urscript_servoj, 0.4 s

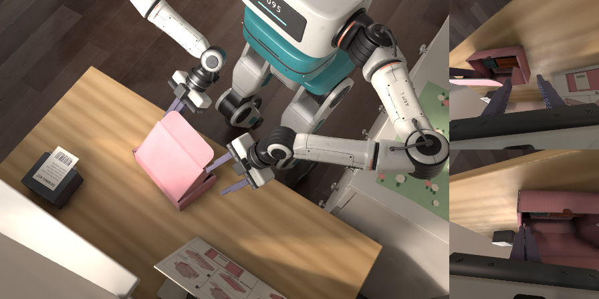R joints 91 19 -115 120 -149 86 123, 498 -55 102, 75 -2 -66, 11 99 9, 2. L joints 109 61 -117 120 -102 46 59, 496 182 154, 43 -33 -84, 16 94 -29, 61. Torso joints 330. Base. Camera 786 477 1338, -28 -27 -92, -73 68 2
servoj([1.5799, 0.3249, -2.0103, 2.0902, -2.6036, 1.5083, 2.1430]) # right
rq_move(252) # right
servoj([1.9009, 1.0593, -2.0406, 2.1029, -1.7736, 0.8061, 1.0361]) # left
rq_move(133) # left
set_torso([0.330])
set_base([0.000, 0.000, 0.0000])

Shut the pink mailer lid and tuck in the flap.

servoj([1.5813, 0.3251, -2.0096, 2.0923, -2.6040, 1.5112, 2.1451]) # right
rq_move(255) # right
servoj([1.7488, 0.7932, -1.8581, 1.5638, -1.1251, 1.0086, 0.5847]) # left
rq_move(70) # left
set_torso([0.328])
set_base([0.000, 0.000, -0.0003])
